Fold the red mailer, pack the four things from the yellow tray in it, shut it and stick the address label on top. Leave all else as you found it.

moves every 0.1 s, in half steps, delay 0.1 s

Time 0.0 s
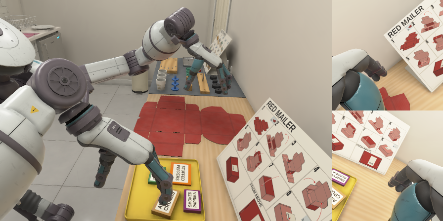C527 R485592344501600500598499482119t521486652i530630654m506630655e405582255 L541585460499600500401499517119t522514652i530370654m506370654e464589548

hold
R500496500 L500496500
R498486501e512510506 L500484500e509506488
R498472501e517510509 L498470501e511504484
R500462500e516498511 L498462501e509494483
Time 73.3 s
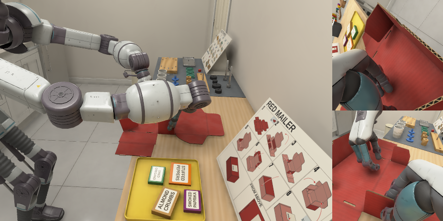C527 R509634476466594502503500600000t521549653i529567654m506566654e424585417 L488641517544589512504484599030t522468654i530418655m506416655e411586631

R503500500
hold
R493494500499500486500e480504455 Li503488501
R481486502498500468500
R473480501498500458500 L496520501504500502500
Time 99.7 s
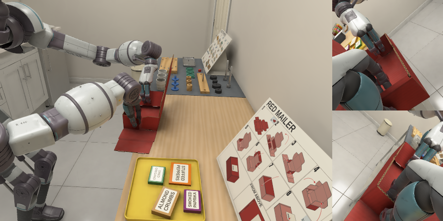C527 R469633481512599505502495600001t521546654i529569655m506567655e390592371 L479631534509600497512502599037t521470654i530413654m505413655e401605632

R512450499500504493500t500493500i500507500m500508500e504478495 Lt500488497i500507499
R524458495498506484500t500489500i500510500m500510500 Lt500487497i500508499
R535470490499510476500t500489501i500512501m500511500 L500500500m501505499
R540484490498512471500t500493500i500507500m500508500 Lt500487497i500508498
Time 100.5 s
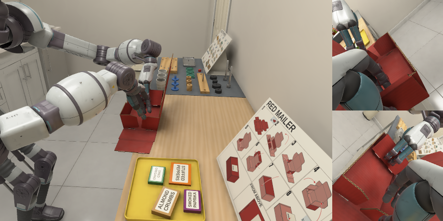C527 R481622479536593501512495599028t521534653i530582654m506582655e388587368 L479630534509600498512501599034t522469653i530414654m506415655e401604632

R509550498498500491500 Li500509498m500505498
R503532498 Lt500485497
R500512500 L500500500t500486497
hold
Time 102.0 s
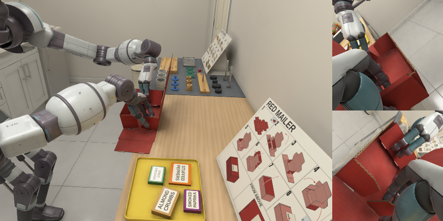C527 R483631478542591499513495599027t521534653i530582654m506582655e386592368 L478630534509600498512501599034t521469653i530414654m506415655e401604632

R501500504t500504500i500496500m500495500 L500512497
Rt500503500m500495500 L499510496t500499499i500499499m500498499
Rt500503500i500496500m500495500 L499508496t500500499m500498500
Rt500504500i500496500m500494500 Lt500501500i500498500m500497500
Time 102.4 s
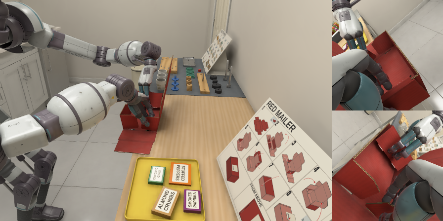C527 R484631479542591499513495599016t522540653i530577654m506575655e386592368 L478633534509600499512500599039t522472653i530412655m506413655e401606631

Ri500496500m500495500
Rt500504500i500496500m500494499 Li500499500
Rt499504500i500496500m500494499
Rt499504500i500496500m500496500 Lt500498500
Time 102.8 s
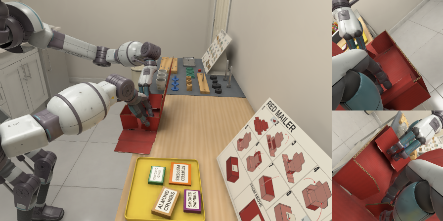C527 R484631479542591499513495599007t522544653i530573654m506569655e386592368 L478633533509600499512500599044t522474653i530409655m506410655e401606631

Rt500499500i500496500m500501500 Lt500498499m500501500
Ri500496500m500501499 Lt500497499
Ri500496500
Rt500506498i500498499m500497499 Li500501500
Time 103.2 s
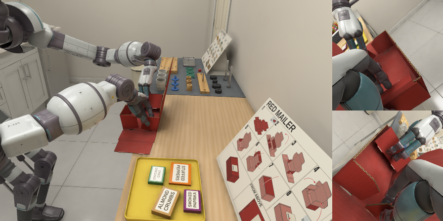C527 R483631479542591499512495599004t522544653i530568654m506568655e386592368 L478633533509600499512500599044t522473653i530409654m506410655e401606631

Rt501516495i500493497m500494498
Rt502524492i499489495m501491497
Rt502523491i499487494m501491496 Li500502499
Rt502522492m501491496 Lm500502499
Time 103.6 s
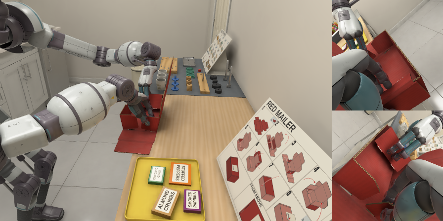C527 R484631479542591499512495599000t522548652i530566654m505567654e386592368 L478633533509600499512500599043t522473653i530409655m506410655e401606631

Lt499498500
Lt500499500i500499500
Rm501490495 Lt500497500i500501501
Lt501494499i500502500m500502499
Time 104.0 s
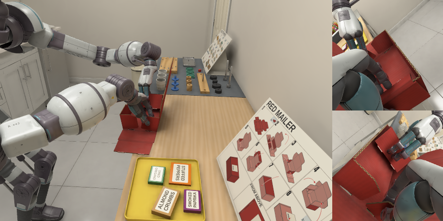C527 R484631479542591500512495599000t522549652i529566654m506567654e386592368 L478633533509600499512500599042t521473653i530410654m506411654e401606631

R497502500500500497500 Lm500502500
R494506499500500493500e490498490 Lt501496500m500503500
R492508499500500487500 Lt500498500m500502500
R490512500499500486500 L500500500t500499500i499500500m500501500
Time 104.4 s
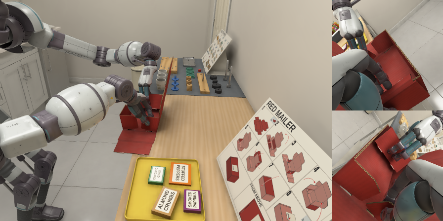C527 R483631479545589499512494599000t522549652i529566654m506567654e385592368 L478633533509600499512500599039t522470653i530411654m506412654e401606631

R488514501499500486500 Lt500501500
R490514500499500486500 Li500499501
R493514500499500488500
hold
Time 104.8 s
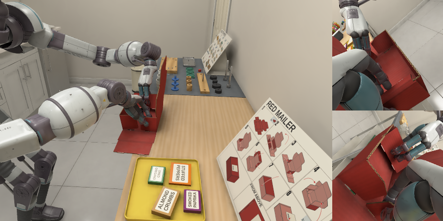C527 R482633479554584499512494599000t522549652i529566654m507567654e381594365 L478633533509600499512500599040t522471653i529411654m505412654e401606631

Lt500501500
Li500499500
hold
L501502502t500496499i500502499m500502499
L501506502500498500500t500495499i500504499
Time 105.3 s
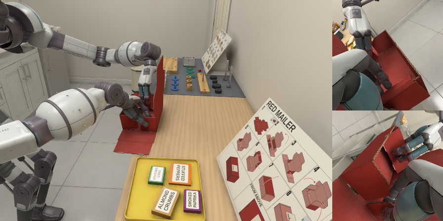C527 R481633479557582499512494599000t522549652i529566654m507567654e380595365 L478633533509600499512500599041t521472653i530409655m505412654e401606631

L501510504
L501512504500498500500t500496500
L501512504m500502500
L501512504502498499500
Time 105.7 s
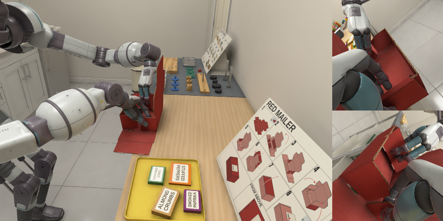C527 R481633479557582499512494599000t522549652i529566654m507567654e380595365 L478635534509600499511500599035t521468652i530412654m505413654e400606632

L501512504i500502500m500502500
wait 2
Lt500498500
hold
L502512503
